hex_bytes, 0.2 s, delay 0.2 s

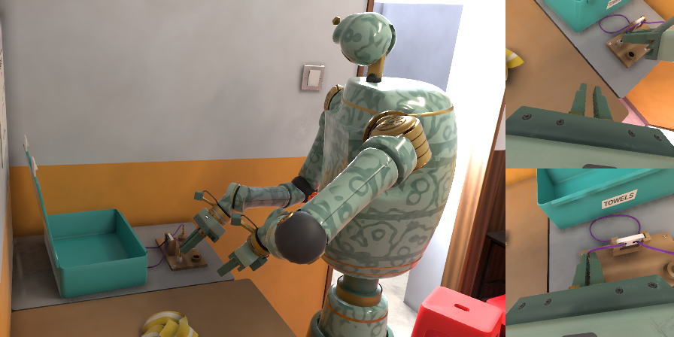R -137 641 1282, -66 69 -29, -39 0 92, 4. L -15 615 1132, -60 74 30, 44 -1 90, 14. Base. Camera 695, 3 29 96, 100 -9 0

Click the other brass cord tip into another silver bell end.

7CC80182D800800800FFF8027F6800800800800DF7800800800
